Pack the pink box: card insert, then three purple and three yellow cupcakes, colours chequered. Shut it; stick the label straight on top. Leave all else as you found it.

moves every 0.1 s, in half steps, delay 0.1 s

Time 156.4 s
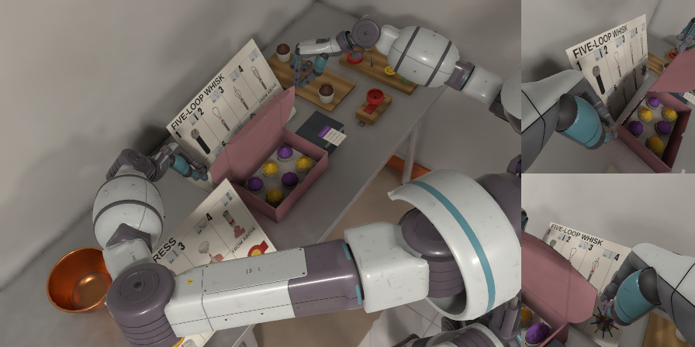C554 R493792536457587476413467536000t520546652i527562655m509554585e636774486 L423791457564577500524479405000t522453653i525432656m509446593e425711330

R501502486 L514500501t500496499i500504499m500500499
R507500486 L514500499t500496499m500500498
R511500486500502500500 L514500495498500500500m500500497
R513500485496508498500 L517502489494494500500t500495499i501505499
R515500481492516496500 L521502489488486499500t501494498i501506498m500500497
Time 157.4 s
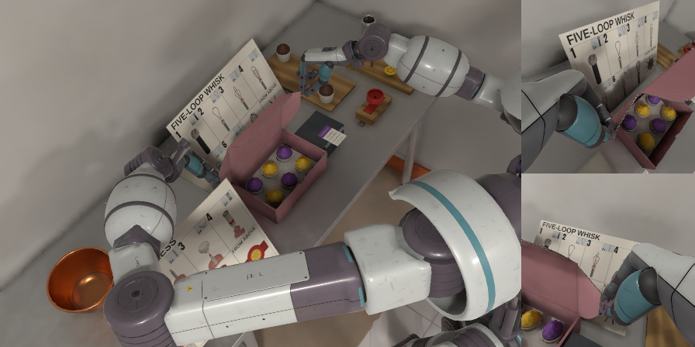C554 R497792526457587476419475554000t520546652i527562654m509554585e644779482 L432792455564577499538467414000t519452653i526440654m509445586e426708325

R506502464486528491500 L534502500480476501500
R504502464490520496500i500504500 L534502504484484501500t503496499i499495501m500500503
R500500464 L534502510492492500500m500500506e497492512
R494500466 L531500513m500500507
R489500467500500498500t500502499 L527500515t503495499
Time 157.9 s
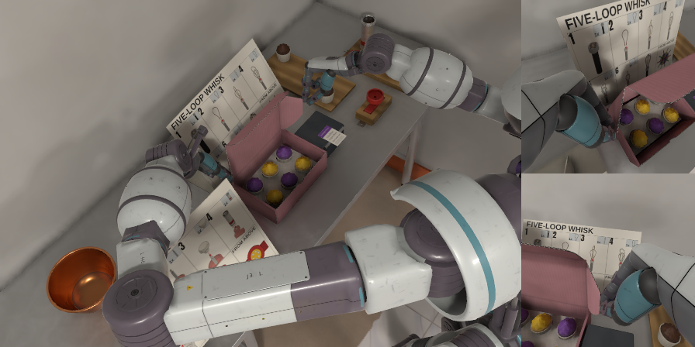C554 R499792518456587476430484570000t520546652i527562654m509554585e645784477 L440792455564577499551456426000t519454654i526439654m509446586e425706325

R485502469 L527502515i500498501m500500503
R483500471 L525502515t503494499
R481500475t500503499 L523500515t503495499
R483500479e490502502 L521500515
L514500511t503495499i500502500
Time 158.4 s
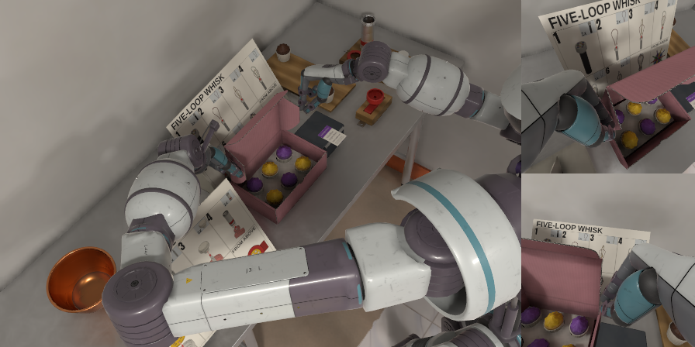C554 R495792510457587476430484570000t520546652i527562654m509554585e643786475 L447792459565576499551456426000t519452654i526436655m509446592e425706329

L504500504m500500499
R508498510 L490498494t503496499i500501500
R515500519 L483500485t503494499i500503499m500500498
R523500529 L473500479t502495498m500500497
R522500535 L469500477t502496499i500503499m500500496
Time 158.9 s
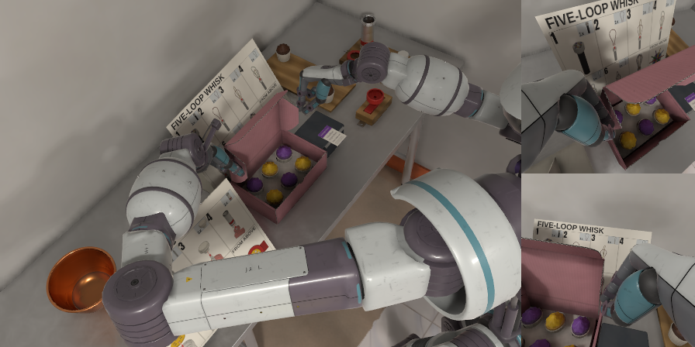C554 R495792511457587476430485570000t520546652i527562654m509554585e643786476 L447792459564576499551456426000t519451653i525435655m509446591e425707328

R518498541 L463500478
R508500544 L461500482500500502500i501503499
R494500546500496502500 L458498494502502508500m500500499
R482500545502490502500 L462498504505502514500i501502499m500500499
R472498537504488502500 L467496519509504516500m500500499e500492504
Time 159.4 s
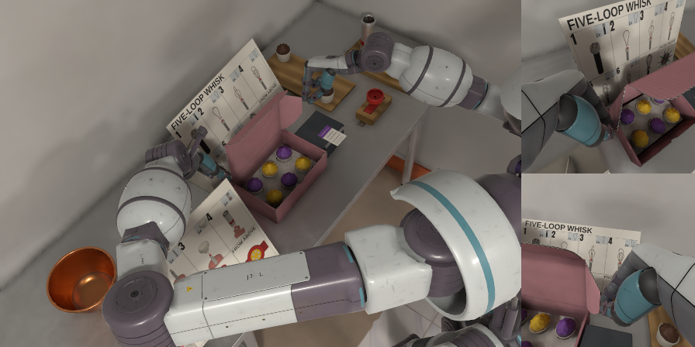C554 R498792521457587475429484569000t520546652i527562654m509554585e645782479 L438792454563578499552458426000t519451653i526435655m509446587e426706324

R469498527504488502500 L477496525509504516500t502496498
R477498511 L487496519505502512500m500500499
Ri499503500 Lt502497499
Rt500504499
Lt502497499i500502500
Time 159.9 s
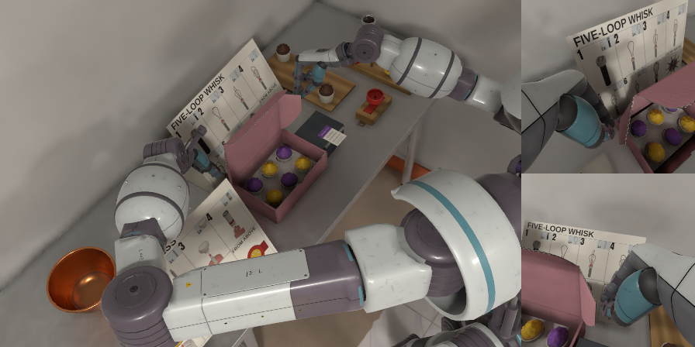C554 R493792526458587473424483563000t520546652i527562654m509554585e639778482 L432792458554584502554467423000t519450653i526435655m509446586e425706326

R500500500i500503500 Lt502497499
R498500500502498502500t500501500i500506501m500500501 L500500502502500504500t502500499i500499500m500500501
R494498500502494502500t500489501i498518503m500500504 L502496504504502510500t502511501i499488502m500500503
R490492500502488502500t500477501i497527503m500500507 L504492508507504516500t502521501i498481501m500500506
R486490497504484502500t501475500i496529501m500500507 L506488510511504523500t502522501i497473501m500500507
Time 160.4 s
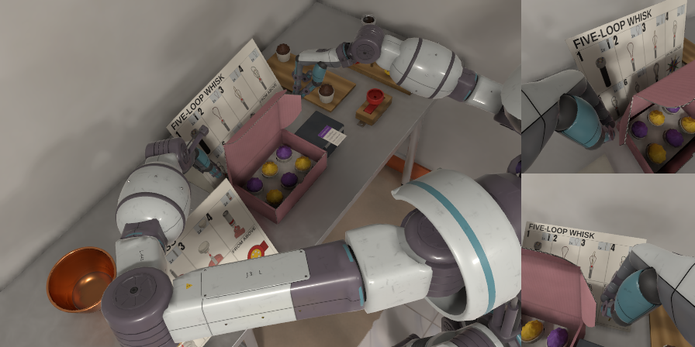C554 R493792526457587474424481562000t520545652i527565655m509554586e639778482 L432791459552586503555470422000t520453653i526435655m509446586e425705325

R482488497506480504500t501483500i497521499 L506486510515504529500t500518499i497478499
R478486497506478506500t501494500i498511498 L506484510517506533500t500510499i498487498
R476484497506476506500i499503498 L507484512517506533500
R476484497506476506500 L507486514517506533500t500501500
R480488497506478504500t501502500i500499499 L507486512515506531500
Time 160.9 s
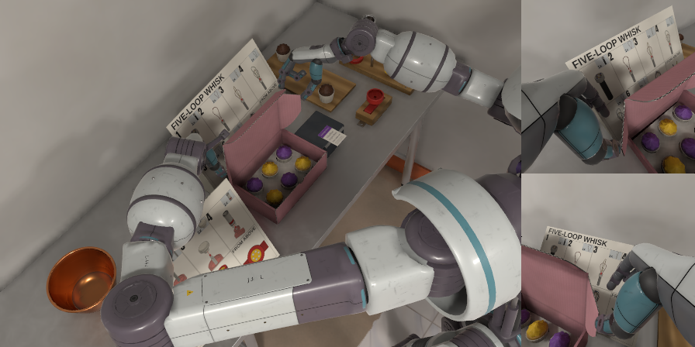C554 R488788525459586470415475547033t521521653i522594656m509554593e634775485 L433788462530595512556493417030t521477653i522407655m509446593e426705322

R482490497504482504500t501503500 L506488510513504529500
R486490497504484504500t501504500 L506490508511504525500t500499501i499501500
R490492498502488502500i500499500 L504494506509504518500
R494496500t501503501i499499500 L502496504506502510500
R496498500500498500500 L502498502504500504500t501499500
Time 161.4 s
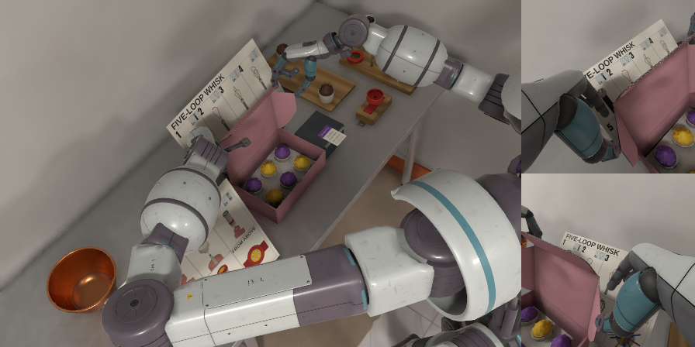C554 R484786524461586467410471532030t521523653i522593655m509554593e628772487 L433785465508597521551514415030t521477654i522407655m509446593e426706320

hold
Rt501502500 L500500500
hold
hold
R470504503500496500500 L495502514500498500500
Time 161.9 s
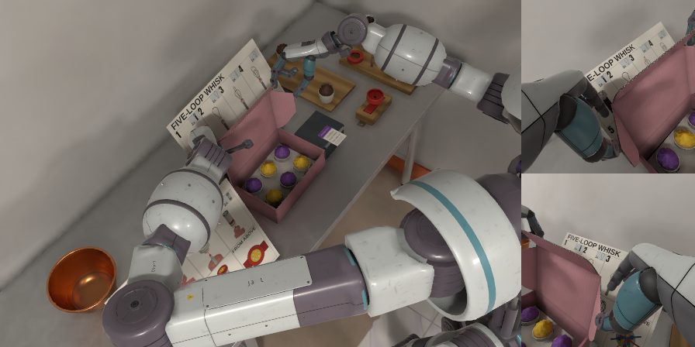C554 R484786524461586467409471531028t521525654i522593655m509554593e628772487 L433785465506597523551517416029t521476654i522408655m509446593e426706320

R444508503500492500500t501500499 L493506528500494500500
R440508493500492500500 L502506534t500500499
R463508482 L515506529e493496532
R481502473t500499500 L523500523t501500499
R491496470 L527496521
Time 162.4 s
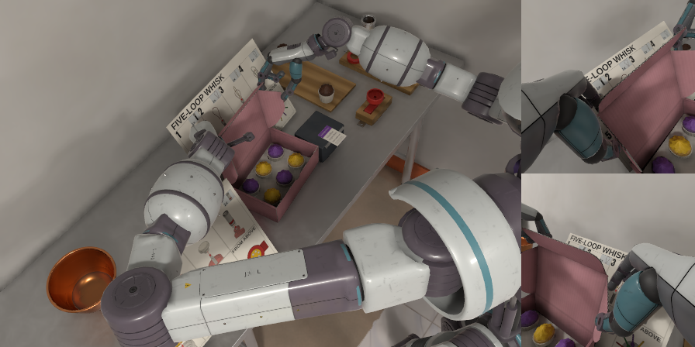C554 R474787523463586465408471527029t522525653i522593655m509554593e618770487 L434786471506597523553516417030t521477653i522408655m509446593e425706326

R495492470i500499500 L529494515
R500496462t499501500 L536498508m499499501
R526510451502498502500i500501500 L549514484502500504500
R557522443500498506500e577538482 L560526461506500506500t502497501
R561536441502496506500 L564540457508500506500
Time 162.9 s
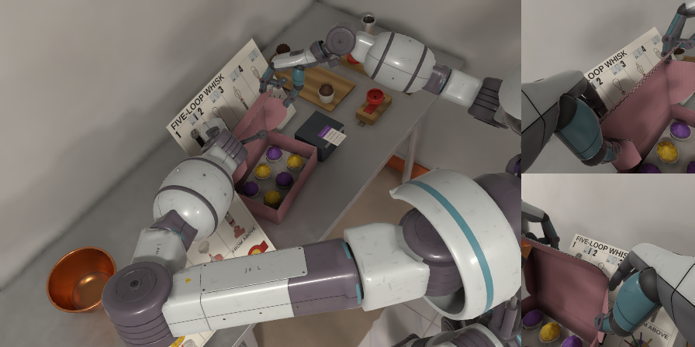C554 R477787516461586467409470528030t522523653i521593655m509554593e622774485 L443785471505597525553519417033t520479652i522408655m508445591e425707328

R544544450500494506500 L548550464508500504500t503495501
R515538471500494502500t499503500i501496500m500500499 L519546483t503493501
Rt500507499i501492499m500500497 L496534498t503492501m500502502
Rt501511498i502486498m500499496 L492530504496498498500t502492500m500503502
Rt501510498i502486498m500500496 Lt502491500
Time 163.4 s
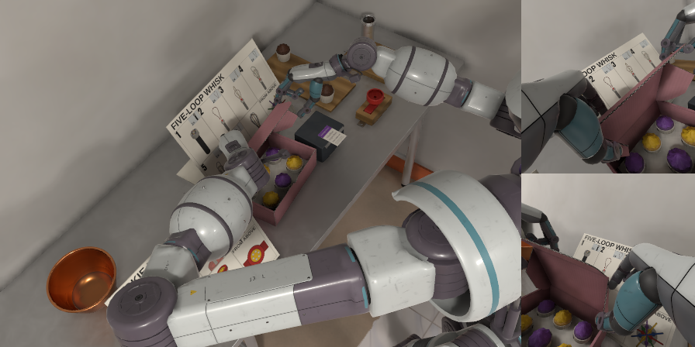C554 R486792509456584468411465528027t522528653i521596654m509554591e635781480 L452789465502595531550526418035t522480654i522408655m508443591e426709323

R493516488t500506499m500500496 Lt501490500
R494510492500496496500t500503500i501489500m500500496 L494520504498498498500m501504502
R498502500500498498500i501490500m500500496 L496506502500498498500t501490500m501505502
R504492504500500498500t500501500m500500496 L498498502500498498500t501490499m501505502
R508482504t500499500i501493499m500500496 L500498500t500492499m500506502
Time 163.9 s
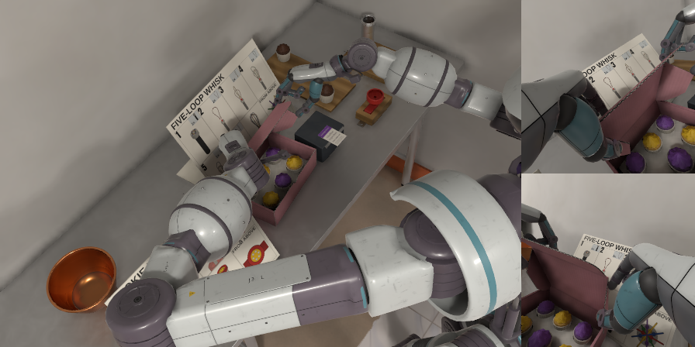C554 R486792509455583468411464529023t522531653i521595655m509554585e636782480 L452788465501595531550526417029t523476654i522408655m509445593e426709322

R512472507t500497500i501495499 L500500498500498500500
R516468509502496500500i501497500m500501499 L500502494502496500500t499496499
R513474521500494500500t500494501i500503501m500499509 L496504490502494500500t499497499m500503500
R504482534500494498500 L493504486502492498500t499498499
R492486546498492498500m500500509 L491506484504492498500t499499500
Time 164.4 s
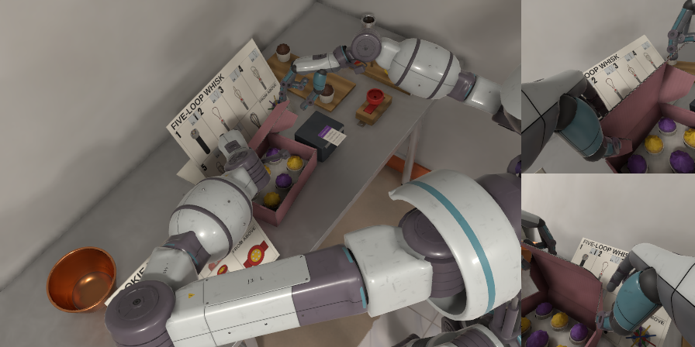C554 R489785512457584467411464527025t522526653i522590655m509553587e638779483 L451787464500595532552527419023t522472653i522408655m509449596e426709321

R482492547498492498500 L491506482504492500500t499501500m500501500
R472500541500492498500 L495506482504492500500m499500500
R465512528500492498500m500501501 L497506482504492500500t499502500m500499500
R461526514500492498500 L499506484502494500500
R464536502500494498500 L499506486502494500500t500502500m500498499
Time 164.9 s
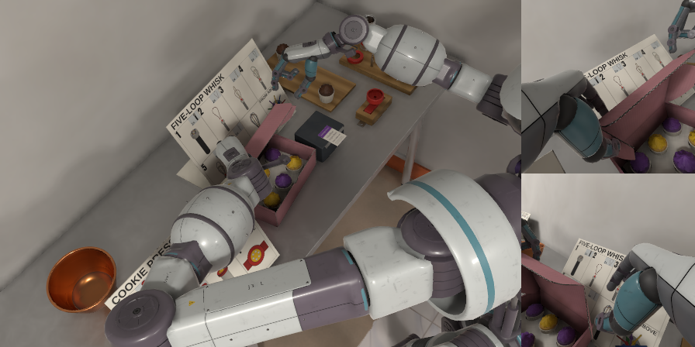C554 R483785522460584464408466521029t522524654i522592655m509554593e628773487 L450788460499593536557530423025t521474653i522408655m508449595e427709317

R470534497500496498500 Lt500502500
R480530491 L500504496t501502500m500498500
R488520493 Lt501502500m500498500
R496512494
R498504498 Lm500499499
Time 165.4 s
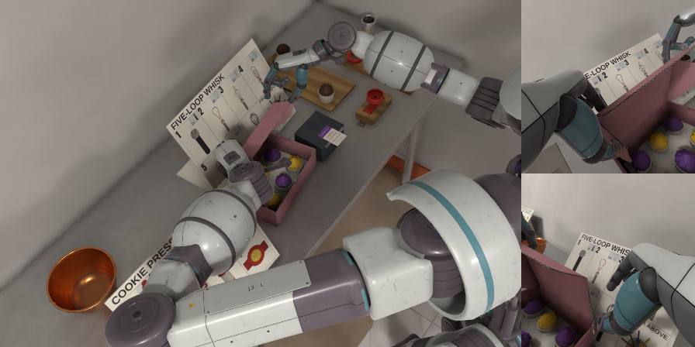C554 R478791521462585463407467518029t522524654i522592655m509554593e620773485 L450788458498593536558531425029t521476653i522407655m509447594e427709316

Lm500499499
Lt501501501m500499499
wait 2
R500504500 Lt501499500
hold
L500504500
hold
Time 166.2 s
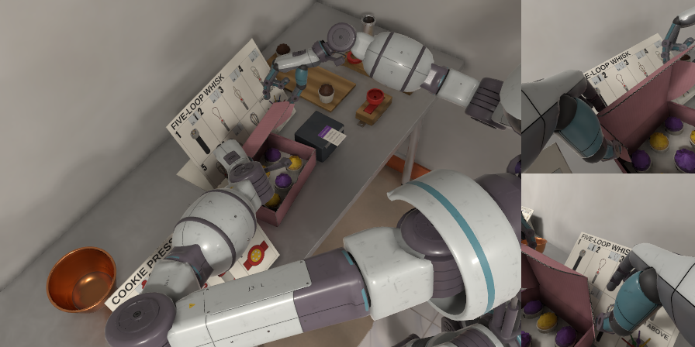C554 R478792520462585463407467518029t522524654i522592655m509554593e620773485 L450788458498593536558530425030t521477654i522407655m509446593e427709316

hold
hold
R490500500500498500500
R480500499 L500504500
R480500491500496500500 L498506500500498500500t500499499i500501499
R493504484 L498508500
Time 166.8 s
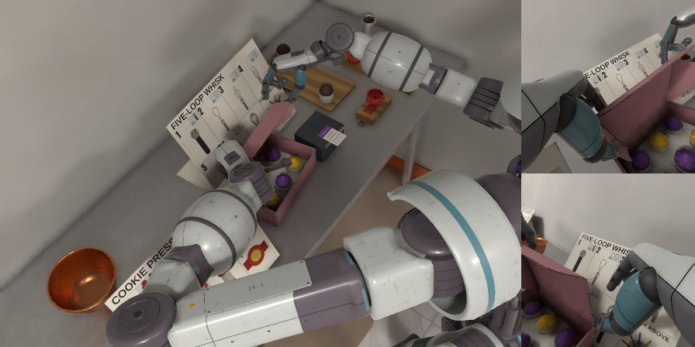C554 R476792520462585462407467517029t522524654i522592655m509554593e618773485 L450788458498593536558531425030t522477654i522407655m509446593e427709316

R503506476500498500500 L498508500498498500500
R507506474500498500500 L500510500498498500500
R505506472 L498510502498496500500t500498500i500501500
R503506472 L498512502498496500500t500495500i500505500m500500497
R501508472 L496510502t501491499i501508499m500501496
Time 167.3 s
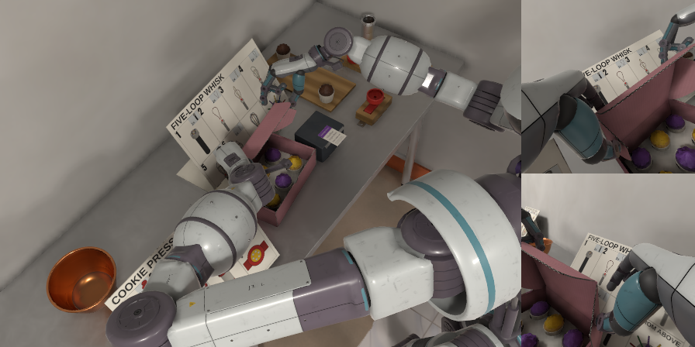C554 R476792515463585462407467515029t521524653i522592655m509554593e619775484 L449790458497594535560530426029t522476653i522408654m509446593e427710317

R501506472 L498508502498498500500t500502501i500498501m500500501
R499504472
R497504472t500499500e508504498 Lt499507501i499494501
R499502482 Lt500504500
R498502492
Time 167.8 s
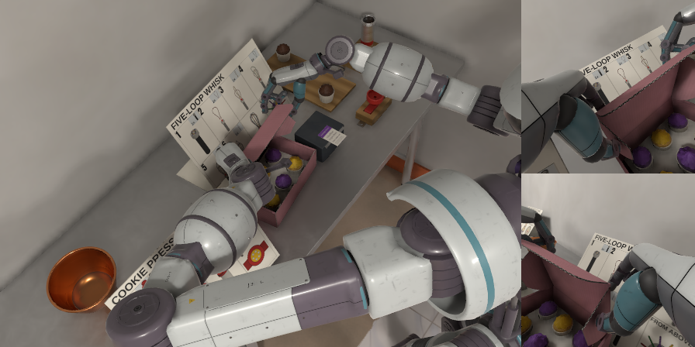C554 R476794508463585462407467515029t521524653i522592655m509554593e621777482 L449792458497594534561529427029t521476653i522408655m509446593e427710318

L500502500i500501500
Rt502499500 Lt501500500
hold
R508506492 L502502498
R521514483500502500500 L504506494500502502500t501499500
R527520479500504502500 L510512490500504504500
